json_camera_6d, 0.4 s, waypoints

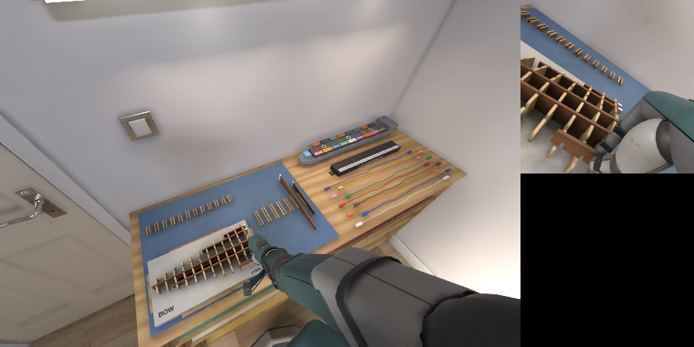R -19 270 650, -13 66 74, -33 -73 59, 0, tips 15 38 125, 17 53 126, 7 44 69. Base. Head 52 49. Camera 1562, 0 -66 -75
{"arm": {"position": [-0.019, 0.270, 0.650], "rotation": [-0.935, 0.169, -0.312, -0.331, -0.733, 0.594], "gripper": 0.000, "thumb": [0.015, 0.038, 0.125], "index": [0.017, 0.053, 0.126], "middle": [0.007, 0.044, 0.069]}, "base": [0.000, 0.000, 0.000], "head": [0.900, 0.849]}

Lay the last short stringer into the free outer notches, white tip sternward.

{"arm": {"position": [-0.020, 0.273, 0.653], "rotation": [-0.933, 0.177, -0.314, -0.338, -0.732, 0.591], "gripper": 0.000, "thumb": [0.018, 0.048, 0.122], "index": [0.017, 0.046, 0.124], "middle": [0.007, 0.044, 0.067]}, "base": [0.000, 0.000, 0.001], "head": [0.892, 0.852]}
